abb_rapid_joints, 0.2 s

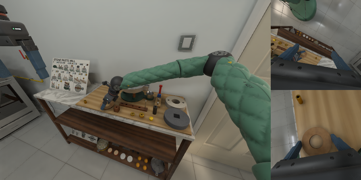R joints 105 15 -105 109 -92 45 22, 647 246 28, 13 50 -86, 97 -25 0, 99. L joints 156 74 -108 135 136 -109 66, 376 346 354, 0 0 -100, 0 100 0, 110. Torso joints 444. Camera 149 10 447, 86 5 -51, 6 -100 0
T_ROB_R: MoveAbsJ [104.7,14.6,-105.5,109.1,-91.7,45.0,21.8], vmax, fine, tool0;
T_ROB_R: g_MoveTo 98.8;
T_ROB_L: MoveAbsJ [155.9,74.1,-107.6,134.6,135.7,-109.4,65.8], vmax, fine, tool0;
T_ROB_L: g_MoveTo 110.0;
Set_torso [443.7];

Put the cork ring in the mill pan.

T_ROB_R: MoveAbsJ [105.3,14.9,-104.6,109.1,-90.3,45.9,21.1], vmax, fine, tool0;
T_ROB_R: g_MoveTo 88.9;
